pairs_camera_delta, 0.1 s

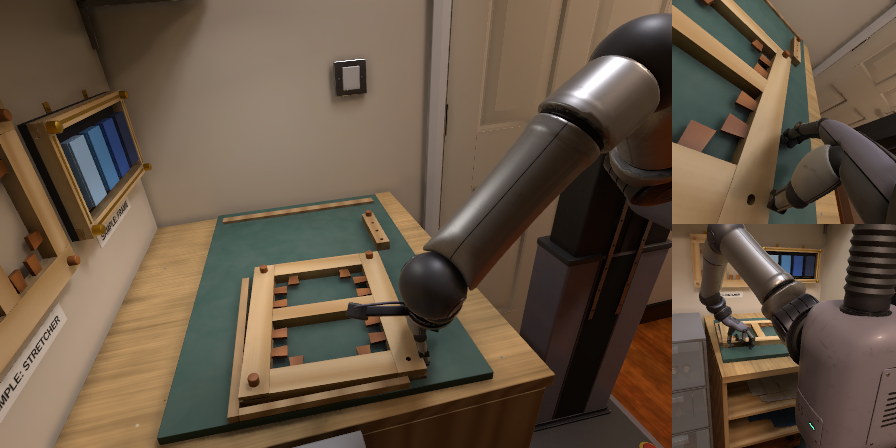R 125 174 557, 5 88 46, 27 -46 85, 59, tips 0 7 104, 21 75 106, 6 81 104, -8 34 55. Base. Camera 449, -8 -88 -46

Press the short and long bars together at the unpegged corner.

position x=+1 y=+9 z=+4 rotation rx=-2.6 ry=-2.8 rz=-2.1 grip=-27 thumb thumb_x=+12 thumb_y=+21 thumb_z=-2 index index_x=-2 index_y=-13 index_z=-1 middle middle_x=-1 middle_y=-15 middle_z=+0 ring ring_x=+0 ring_y=+0 ring_z=-3 | base forward=+0 left=+0 turn_left=+0.0
